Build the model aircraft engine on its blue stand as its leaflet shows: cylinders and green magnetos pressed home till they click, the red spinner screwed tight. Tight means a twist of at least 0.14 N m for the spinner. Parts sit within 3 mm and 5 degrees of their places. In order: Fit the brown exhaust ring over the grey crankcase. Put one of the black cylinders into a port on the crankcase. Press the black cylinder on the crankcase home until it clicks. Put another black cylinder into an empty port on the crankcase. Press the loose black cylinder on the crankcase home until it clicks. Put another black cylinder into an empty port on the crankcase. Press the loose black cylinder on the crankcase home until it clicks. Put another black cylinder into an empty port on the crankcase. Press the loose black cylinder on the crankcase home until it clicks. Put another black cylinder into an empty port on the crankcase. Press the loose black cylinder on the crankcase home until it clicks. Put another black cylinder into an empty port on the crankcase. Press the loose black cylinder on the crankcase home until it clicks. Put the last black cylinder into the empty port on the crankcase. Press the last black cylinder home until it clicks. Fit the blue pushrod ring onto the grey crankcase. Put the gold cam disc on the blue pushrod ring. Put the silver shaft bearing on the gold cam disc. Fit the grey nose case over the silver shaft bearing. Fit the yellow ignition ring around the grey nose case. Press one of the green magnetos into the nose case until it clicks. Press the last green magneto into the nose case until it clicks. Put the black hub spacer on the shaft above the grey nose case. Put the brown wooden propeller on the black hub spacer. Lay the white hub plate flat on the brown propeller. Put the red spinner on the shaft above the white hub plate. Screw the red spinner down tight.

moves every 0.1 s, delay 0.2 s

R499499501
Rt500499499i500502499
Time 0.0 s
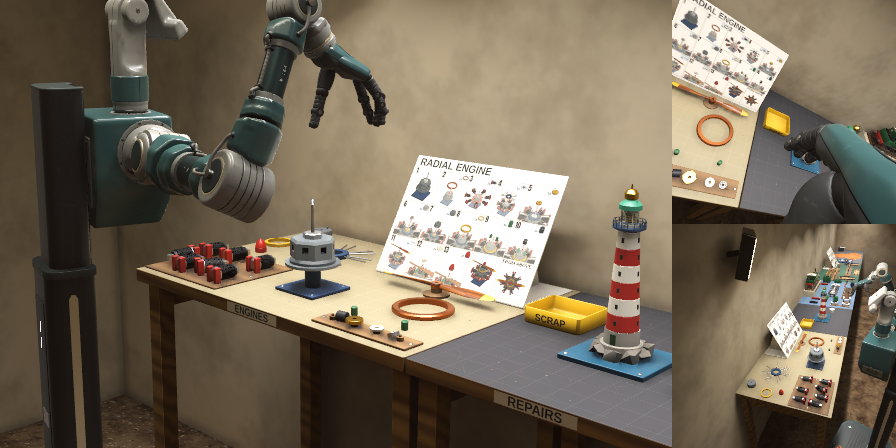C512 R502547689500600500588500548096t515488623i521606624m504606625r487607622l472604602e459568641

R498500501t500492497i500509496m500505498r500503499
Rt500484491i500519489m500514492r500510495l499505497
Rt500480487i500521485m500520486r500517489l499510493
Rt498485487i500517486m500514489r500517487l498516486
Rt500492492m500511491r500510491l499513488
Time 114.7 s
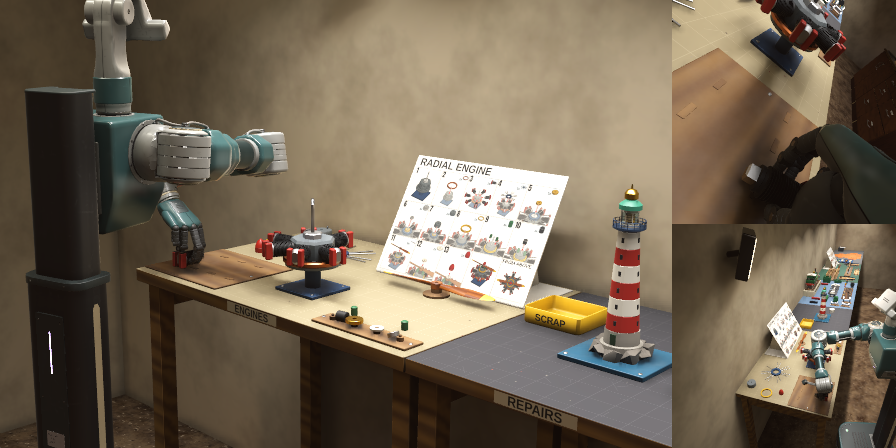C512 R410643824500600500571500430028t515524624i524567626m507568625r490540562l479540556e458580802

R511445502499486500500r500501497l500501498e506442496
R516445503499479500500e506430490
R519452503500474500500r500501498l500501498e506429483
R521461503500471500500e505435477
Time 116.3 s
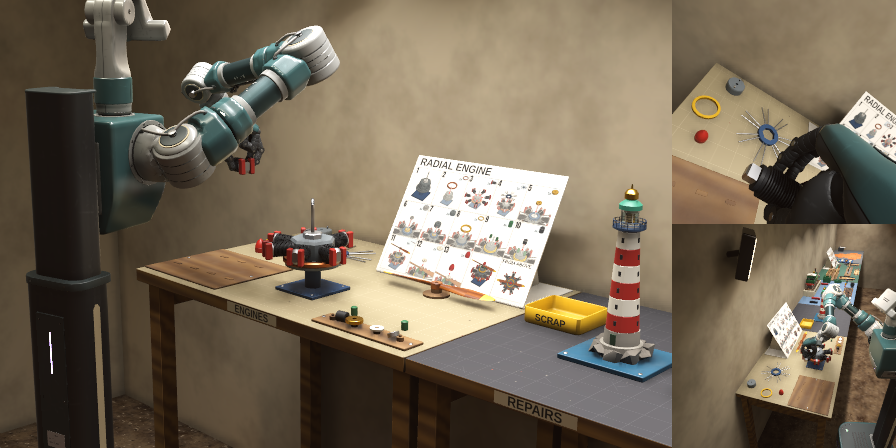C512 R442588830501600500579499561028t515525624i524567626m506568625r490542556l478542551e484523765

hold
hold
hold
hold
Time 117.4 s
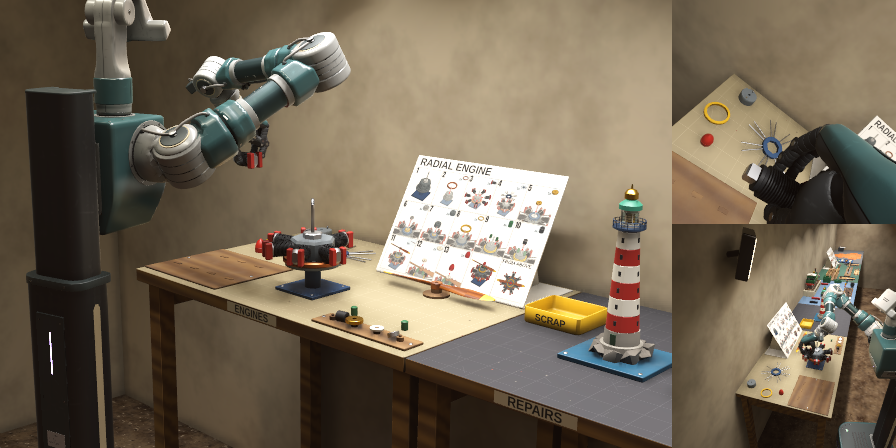C512 R445586831501600500570499571028t515525624i524567626m506568625r490542556l478542551e490526759

B498493500
B495484500
B493474499
B491466499
B489459499
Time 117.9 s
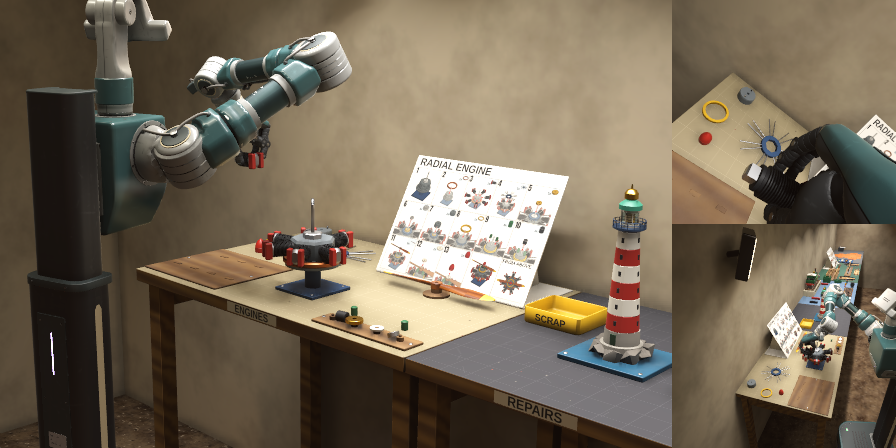C512 R446586830501600500570499571028t515525624i524567626m506568625r490542556l478542551e492526756

B488454500
B487450500
B486448499
Rt503520495i498487497r500501500 B485447499
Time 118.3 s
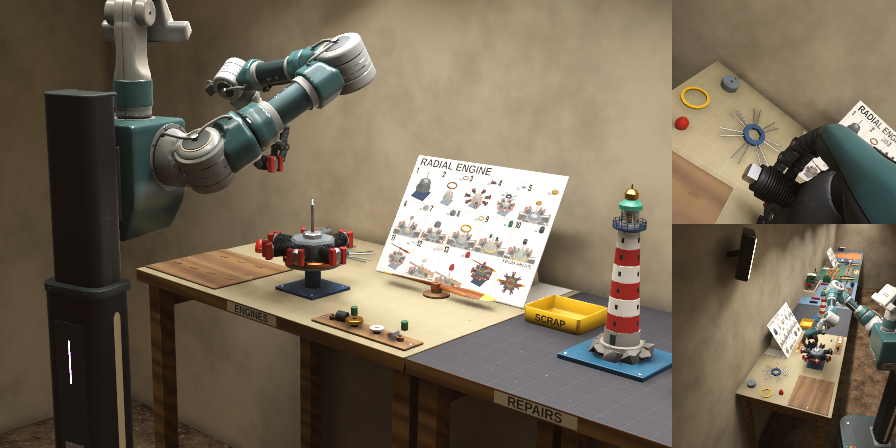C512 R460586816501600500570499571028t515525624i524567626m506568625r490542556l478542551e504526744

B485447499
B486449500
B487452499
B489457499
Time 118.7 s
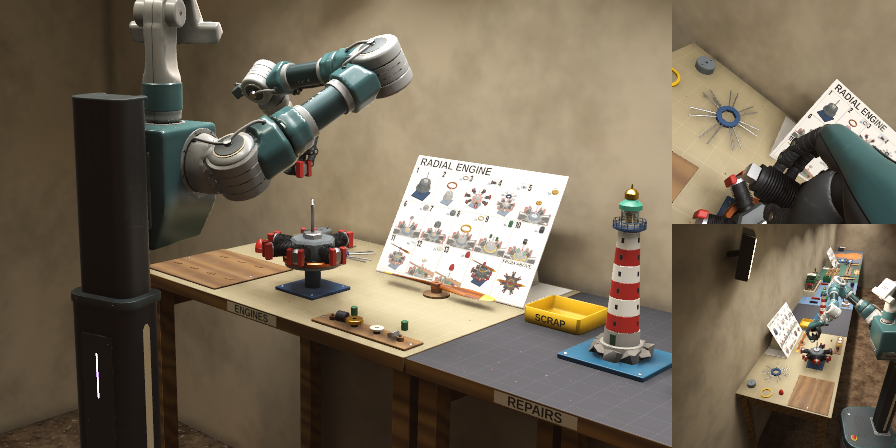C512 R477586799501600500570499571028t515524624i524567626m506568625r490543556l478542551e521526727

B491463499
B492471500
B494479500
B496487500
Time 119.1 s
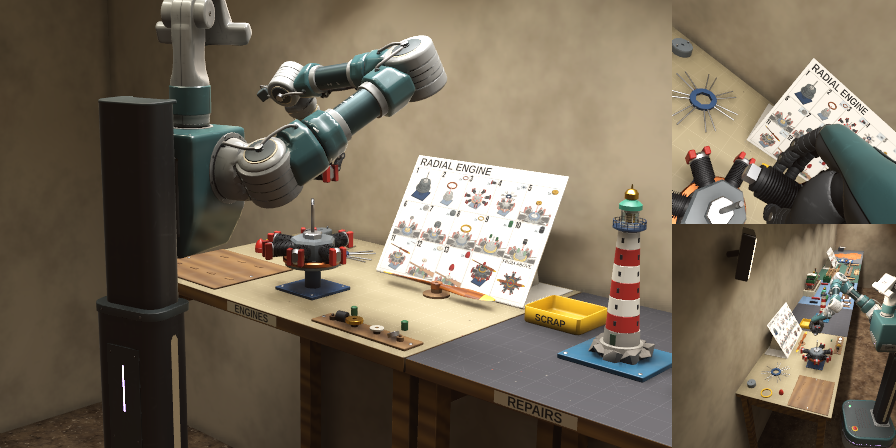C512 R491586785501600500571499571028t515524624i524567626m506568625r490543556l478542551e535526714

hold
hold
hold
hold
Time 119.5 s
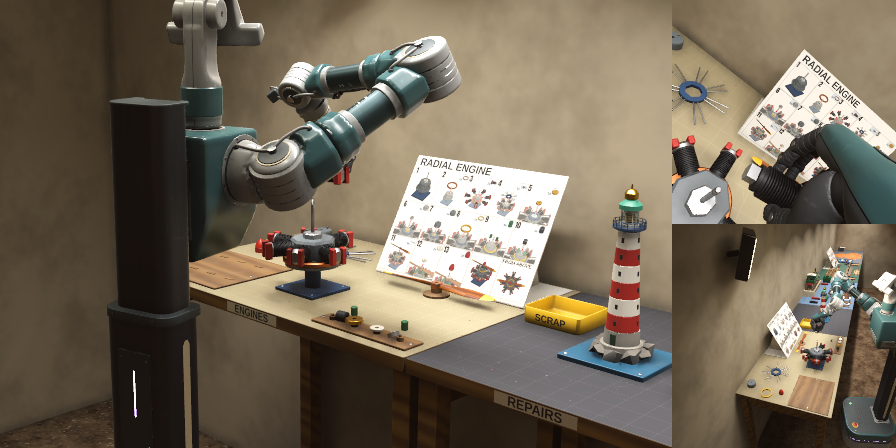C512 R496586781501600500571499571028t515524624i524567626m506568625r490543556l478542551e540526709

hold
hold
hold
hold
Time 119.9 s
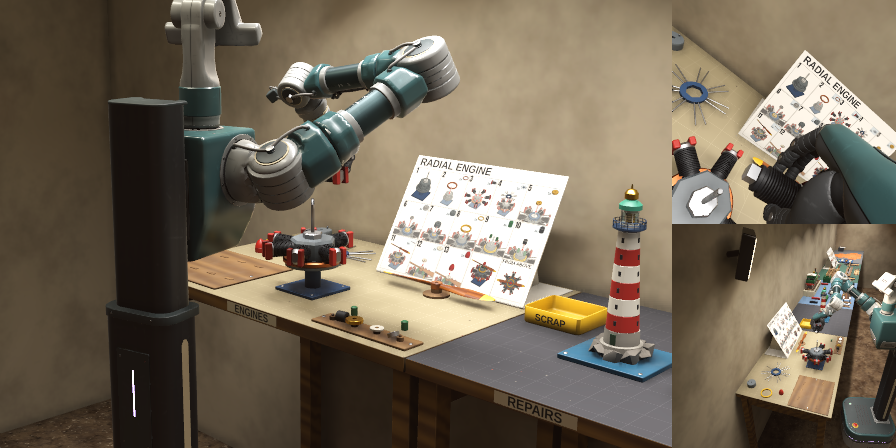C512 R495586781501600500571499571028t515524624i524567626m506568625r490543556l478542551e540526709

R499500500500499500500
R502502500500496500500
R505506501500491500500
R510512502500484500500
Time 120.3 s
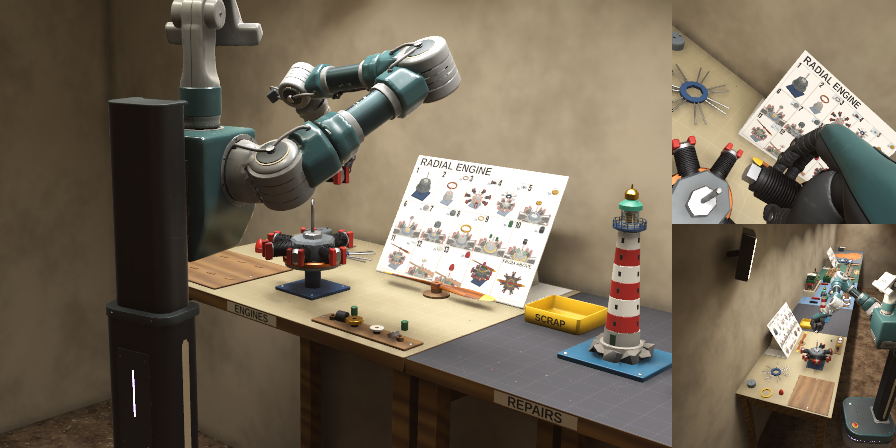C512 R496586781501600500570499572028t515524624i524567626m506568625r490543556l478542551e540526709

R514518502500479500500
R517525503500476500500
R517531503500475500500
R515536503500477500500
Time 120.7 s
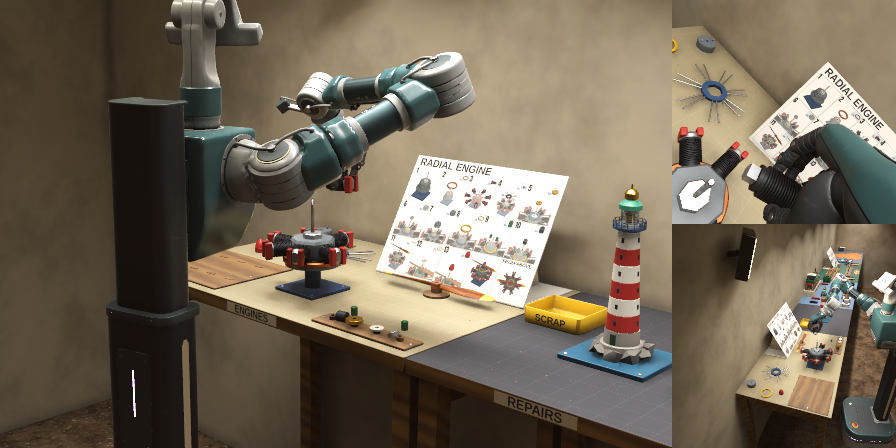C512 R500591782501600500553499585028t515524624i524567626m506568625r490543556l478542551e546533703

R512539503500480500500e513527486
R509539502500485500500e509523491
R506538501500490500500e507521495
R503536500501494500500e505520499
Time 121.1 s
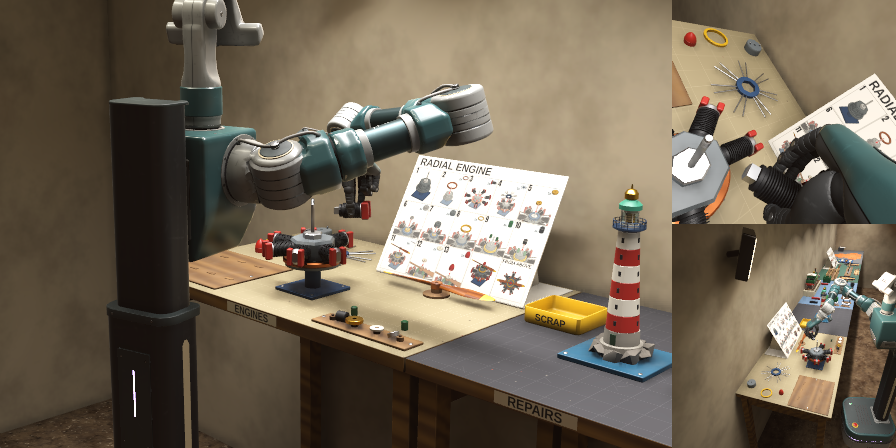C512 R507606784501600500522500597028t515524624i524567626m506568625r490543556l478542551e554545696

R502533500501496500500
R500527500
R499519500
R498510499500500500500
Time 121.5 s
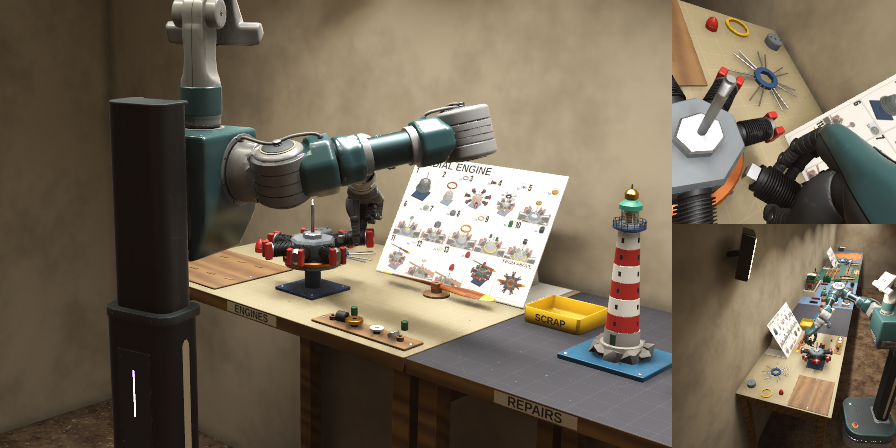C512 R510623784501600501511499599028t515524624i524567626m506568625r490543556l478542551e556553695

hold
R499499500
R499499500
hold
hold
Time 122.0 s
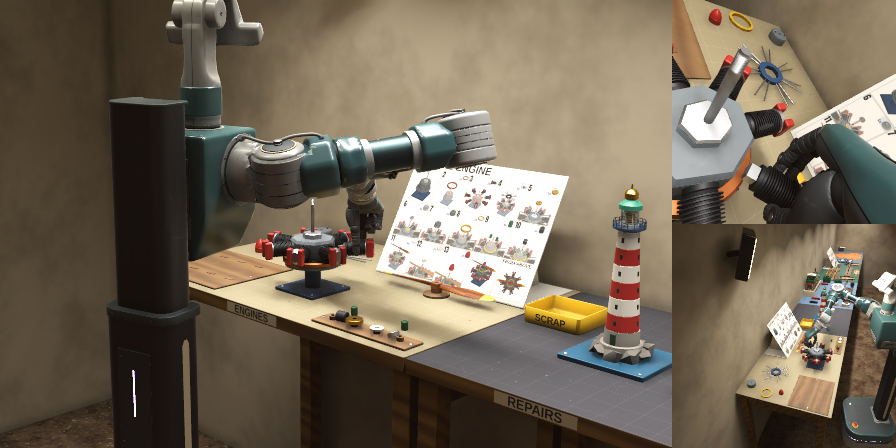C512 R510627784501600501511499599028t515524624i524567626m506568625r490543556l478542551e556556696

R496499501501500502500
R493499502502500505500
R491500501501500505500
R489500501
R488500501500500501500
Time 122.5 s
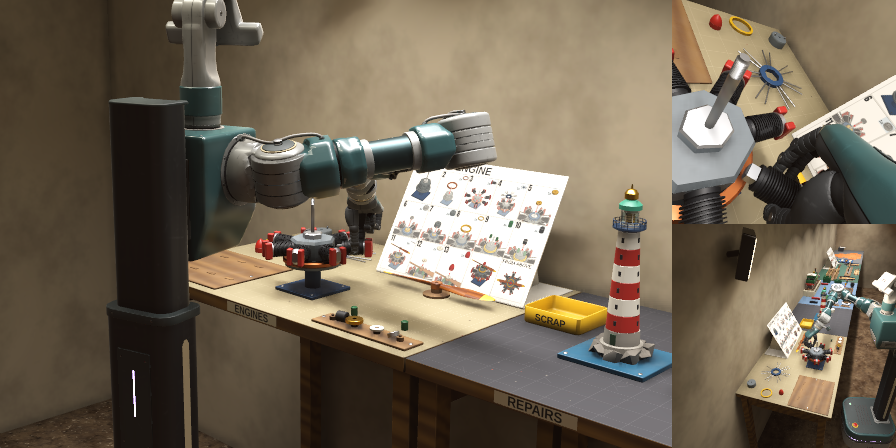C512 R509627785497600502510498599028t515524624i524567626m506568625r490543556l478542551e557557696

R489499501
R493499500
Rt502520495i498487496m500493498
hold
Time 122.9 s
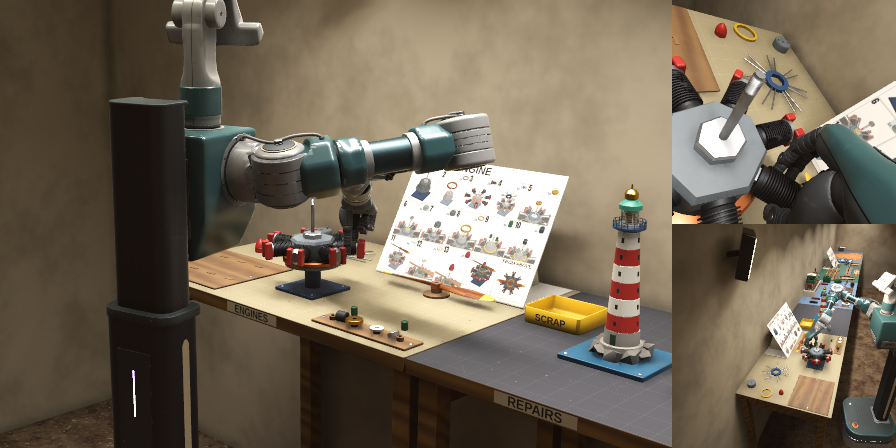C512 R504627785494600502511499599028t515524624i524567626m506568625r490543556l478542551e556558698

hold
Rt501510498i499493498m500497499
Rt501500500i501500500m499500500
Rt500499500i500501500m500501500
Rt500499500i500502500m500502500
Rt500499500i500502500m500502500
Rt501498500i500502500m500503500
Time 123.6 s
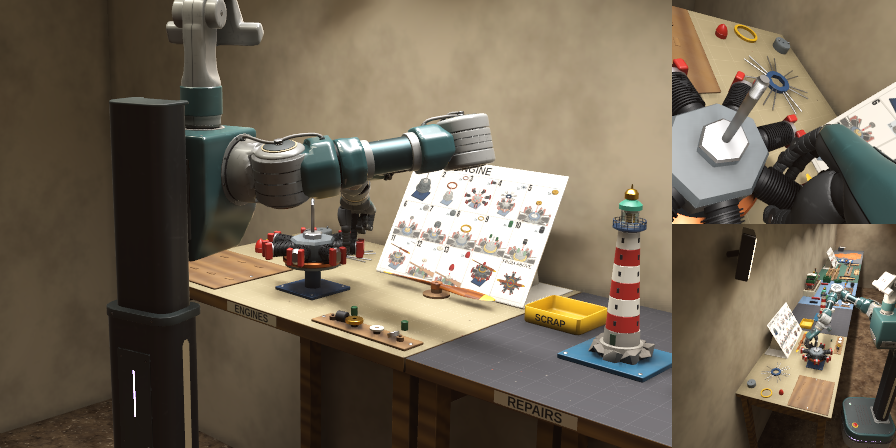C512 R504627785494600502511499599030t514523625i524568626m506569625r490543556l478542551e556558698

R499500500t501493500i500509500m500508500r500500503l500499503
Rt500494500m500506500r500499504
Rt500497500i500505499r500497505l501498506
Rr500498505
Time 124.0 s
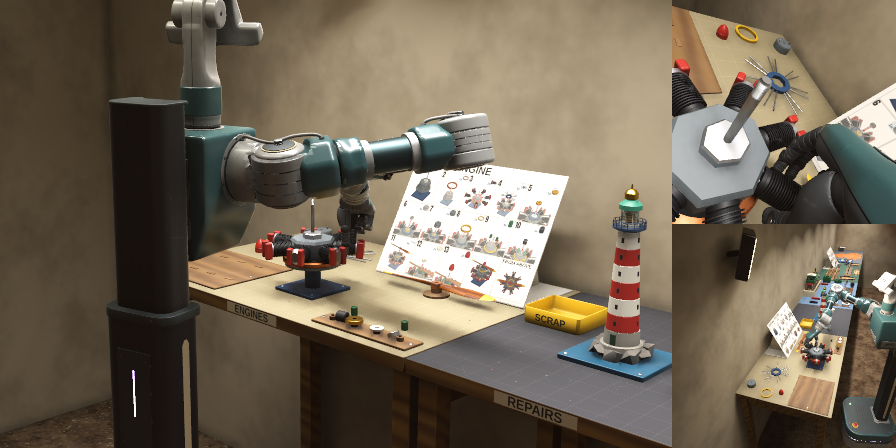C512 R504627785494600502510499599036t515521625i523571626m506572625r490543556l478542551e556558698

Rr500500504l500500503
Rr500501503l500500502
R503499499r500500502l500500502
R510499498
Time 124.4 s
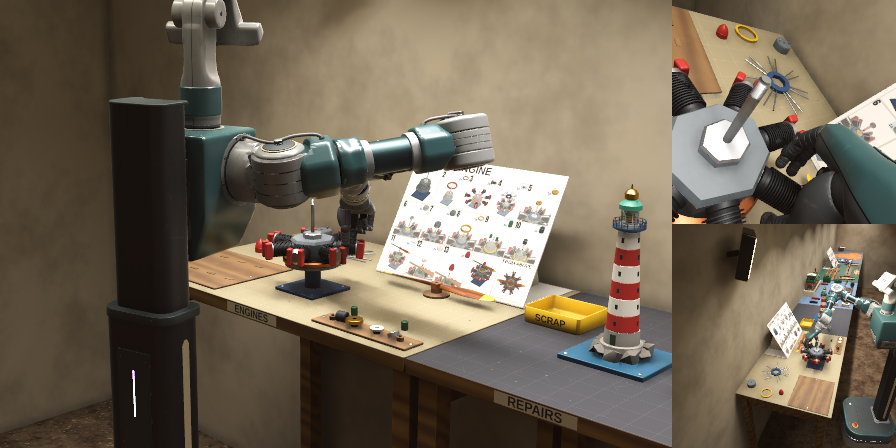C512 R504627785494600502511499599046t515516625i523577625m506577625r490540563l478539557e556558698

R520499497500500501500r500499501
R529499495499500502500
R529499491499500503500r500500501e505499474
R521499486500500504500e504500473
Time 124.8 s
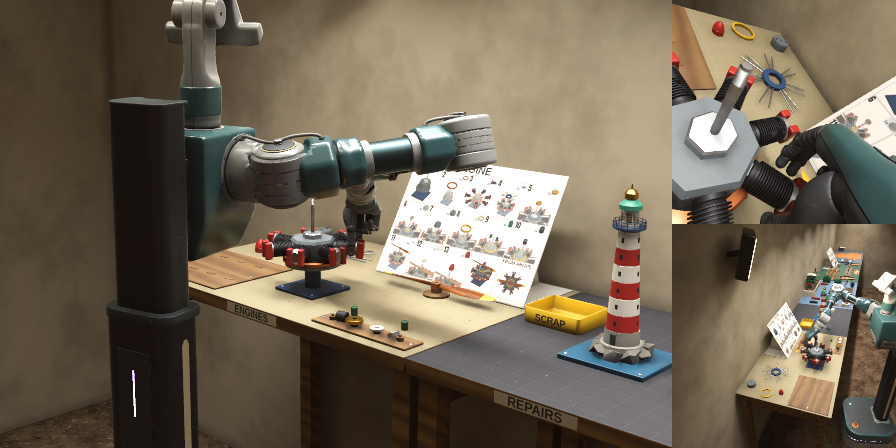C512 R507627785494600502510499599046t515516625i523577625m506577625r490541565l478539559e557558694

R508499485500500504500
R495500487500500504500
R486500492
R481500497
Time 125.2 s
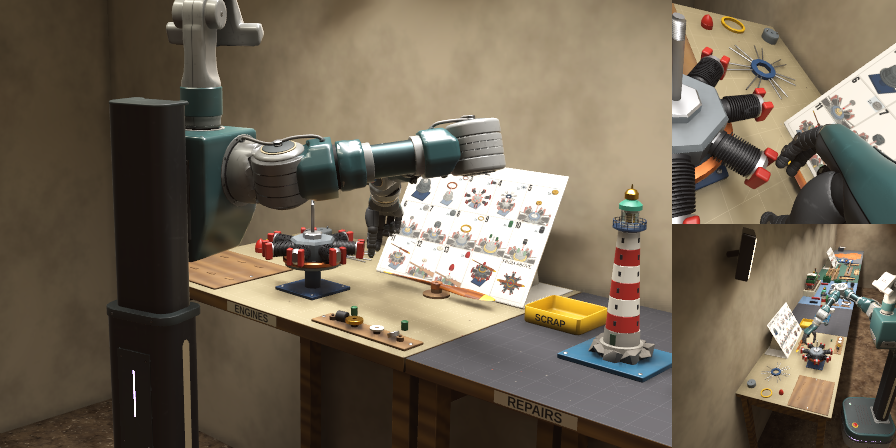C512 R518627780489599501511500599046t515516625i523577625m506577625r490540566l478539559e559558684

R479500501500499500500
R475501501
R475501501i505497501
Ri507496501
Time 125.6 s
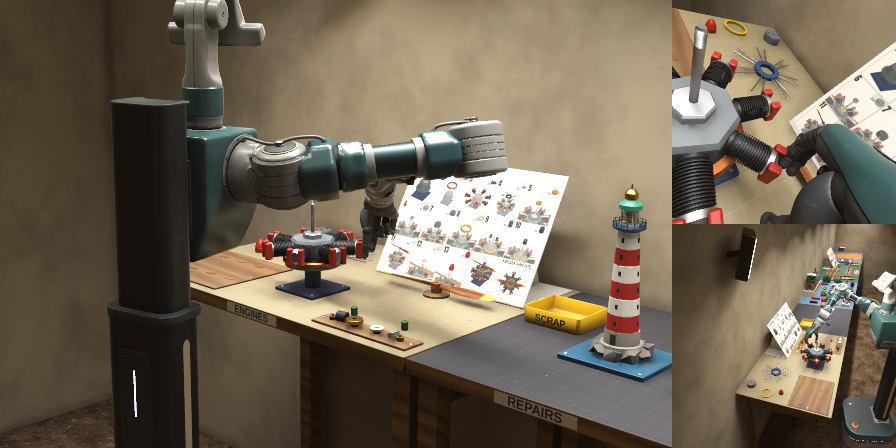C512 R515627778487599502513500599047t515516625i519579625m506577625r490540566l478539559e559559684

Ri509497501
Ri509496501
Ri510496500
Ri511496500
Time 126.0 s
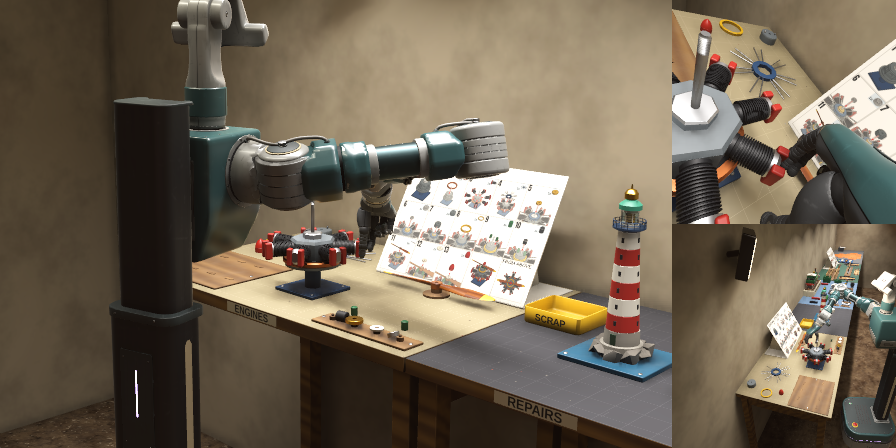C512 R514626778487599503516499599047t515516625i517579625m505577625r490540566l478539559e559559686

hold
R485502499i512496500
R494502498i513495500
R503496497i513495500
R511486496i510495500
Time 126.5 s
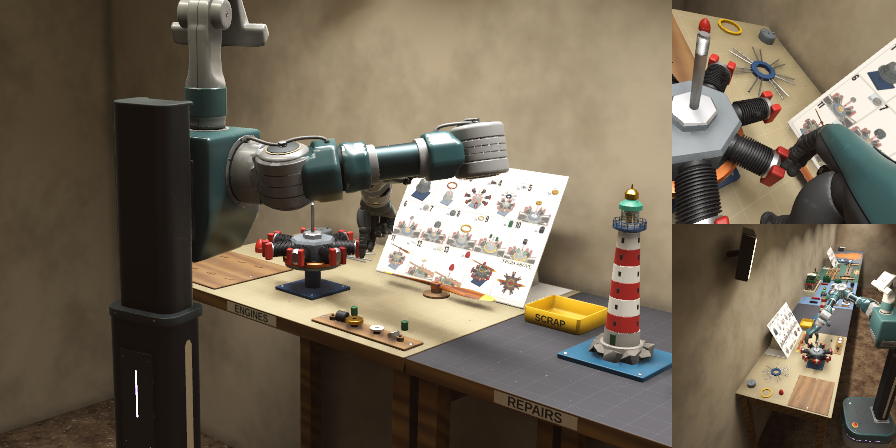C512 R514626778488599503516499599046t515516625i517578625m505577625r490540566l478539559e559559685

R511470504500497501500i507495500e499487489
R504455518500501501500e496479507
R496461536500505500500i500501500e493479530
R489481552500509500500i495504500e488484551
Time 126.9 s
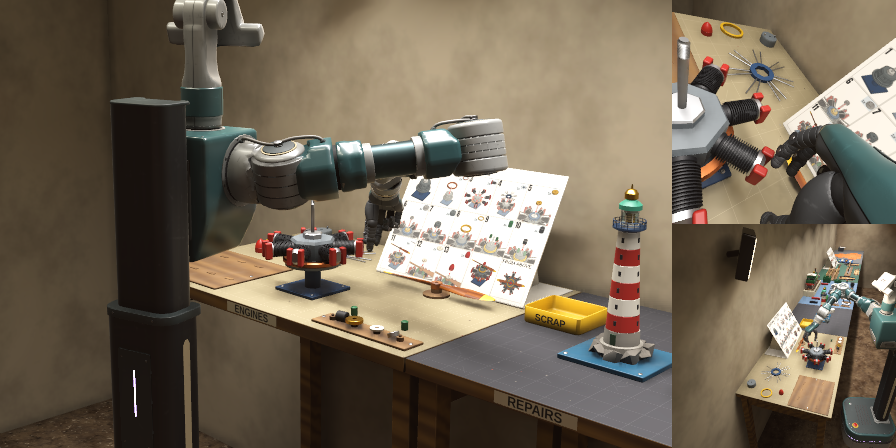C512 R518621779486599502512500599044t515516625i530573625m506577625r490540566l478539559e559556681

R485497561500511500500i494504500
R483504562501512500500
R483506561501512500500i497501500
R483507561501512500500
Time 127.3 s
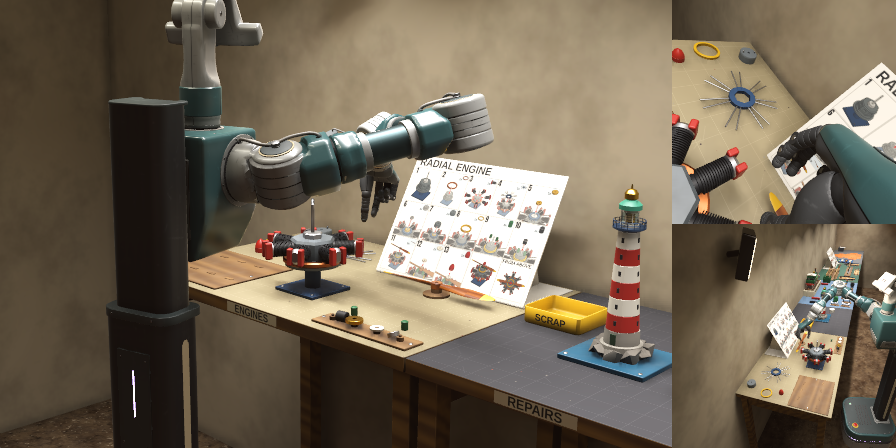C512 R515610795486599503522501598045t515516625i528575625m506577625r490540566l478539559e554549700

R483508562501513500500
R483508562502513500500
R482508562502512500500
R483510561501512500500
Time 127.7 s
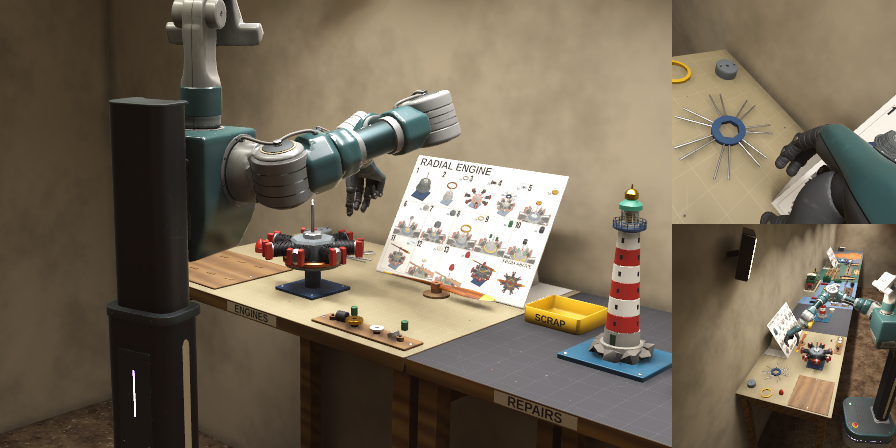C512 R508614825485599505541501591045t515516625i524577625m506577625r490540566l478539559e541551726

R485519554501511500500
R487531542502509500500
R492535526502506499500
R497530512501503499500
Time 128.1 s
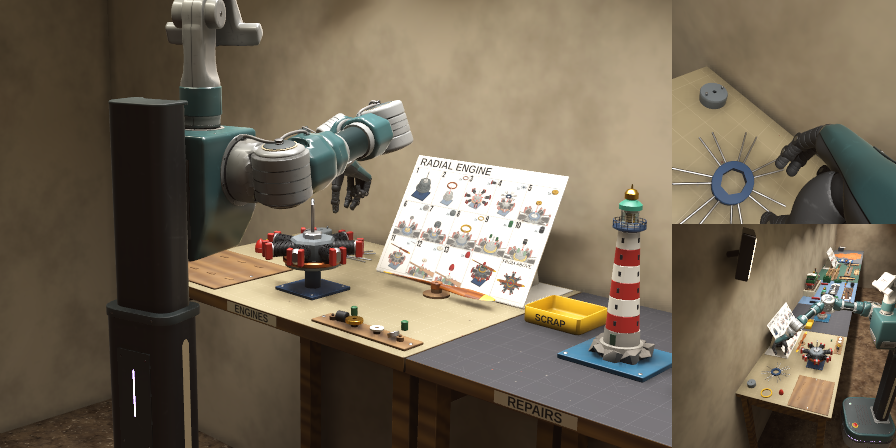C512 R501619851485599508555501583045t515516625i524577625m506577625r490540566l478539559e519559746

R500520503
R500509499
hold
hold
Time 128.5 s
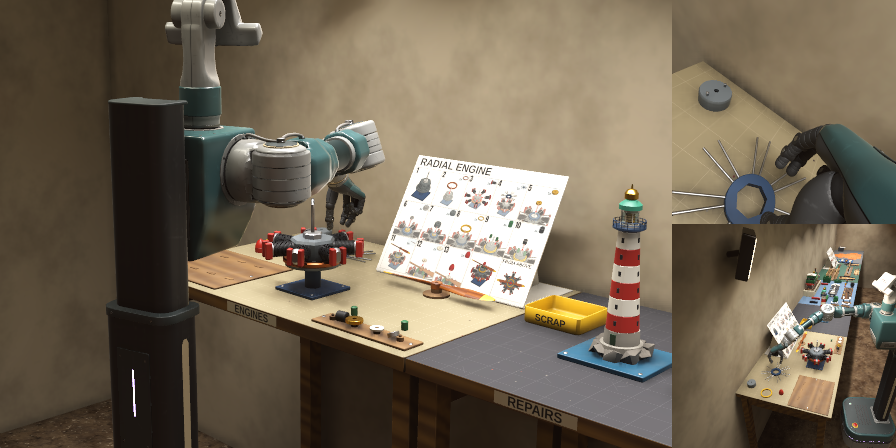C512 R499631859486599510560501580045t515516625i524577625m506577625r490540566l478539559e508569753

hold
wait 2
R500499499
hold
hold
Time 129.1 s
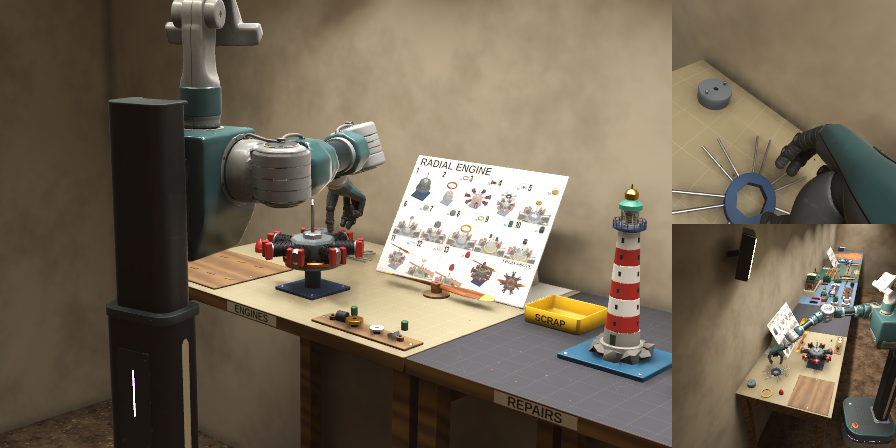C512 R499632858486599510560500580045t515516625i524577625m506577625r490540566l478539559e509569753

hold
Rt500499500i500502500
Rt500493501i499509502m499491497
Rt500483501i496519501m499475480
Rt500477499i494523498m500469460
Rt500480497i493518496m501481462
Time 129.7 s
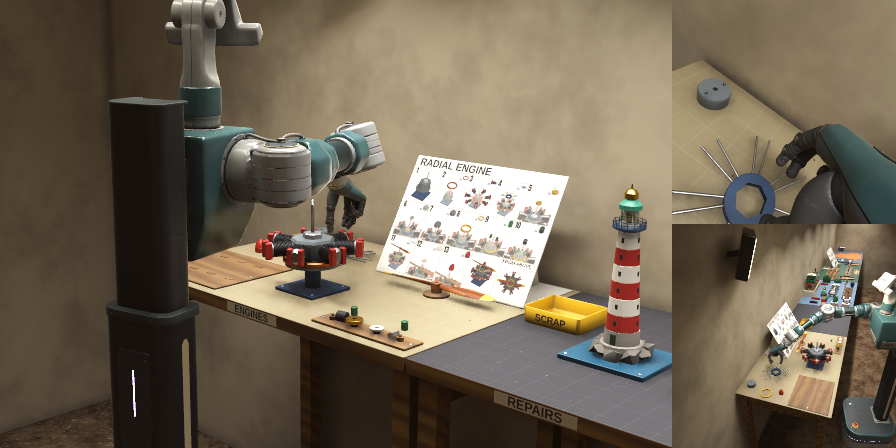C512 R499632858486599510560500580050t515512625i523584627m505570622r490540566l478539559e509569753

Rm501493476
Rt500494499m501499489
Rm500499494
Rm500500496
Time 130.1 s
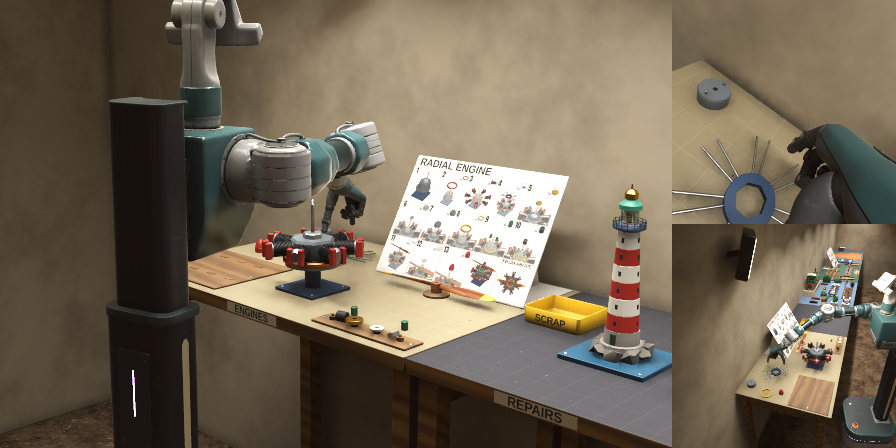C512 R499632858486599510560500580070t515489623i515605623m506544579r490540566l478539559e509569752

hold
R498502499t500508501i500492502
R498510500t500509502i500489503
R497520501t500514503i500484503m500500498r500500498l501500498e494529500
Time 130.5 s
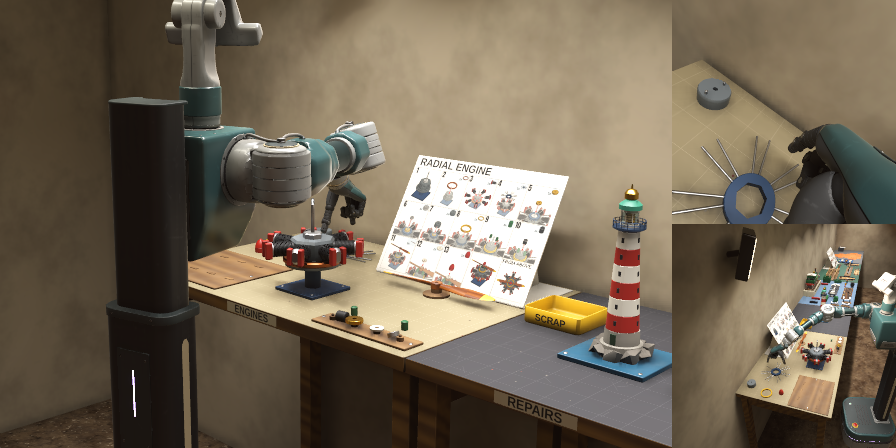C512 R499632858486599510560500580072t515488623i515605623m506544574r490540566l478539559e509569752

R497529501t500504501i500496501m500499500r500500499l501500500e492539500
R498534500500500500500t500499499i500503499m500500501r500500501e488533501
R498529500t500496499i500506499m500500501r500500501
R498522499
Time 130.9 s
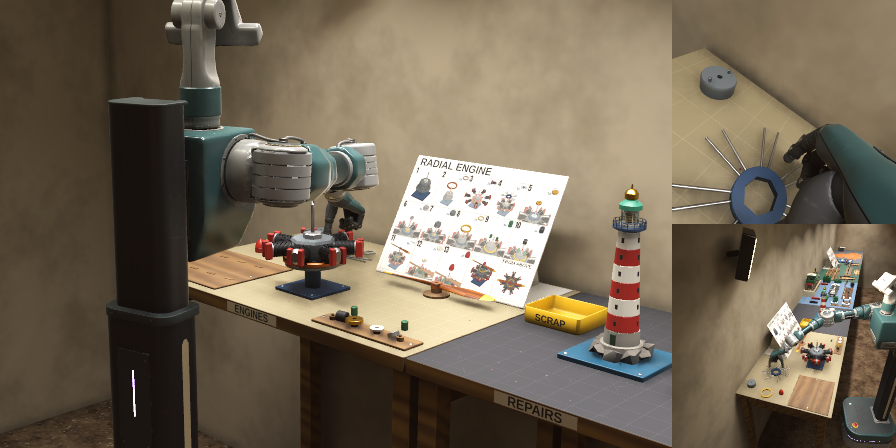C512 R498642859486599510560500580053t515500625i515593626m506543574r490540565l479539559e507578753

R499511498
hold
R500499499
hold
